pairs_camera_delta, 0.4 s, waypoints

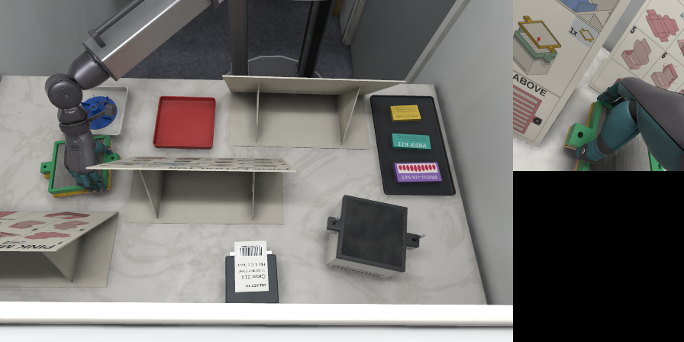R -402 -1 914, 8 36 93, -5 93 -36, 85, tips 16 -5 123, 21 94 122, 4 96 123, -12 99 120, -27 88 105. Base. Camera 902, 3 -40 -92

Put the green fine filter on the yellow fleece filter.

position x=+0 y=+0 z=-1 rotation rx=+0.0 ry=-0.1 rz=+0.1 grip=+5 thumb thumb_x=-1 thumb_y=-5 thumb_z=-2 index index_x=+1 index_y=+4 index_z=-1 middle middle_x=+0 middle_y=+4 middle_z=+0 ring ring_x=+0 ring_y=+4 ring_z=+0 little little_x=+0 little_y=+4 little_z=-2 | base forward=+0 left=+0 turn_left=+0.0
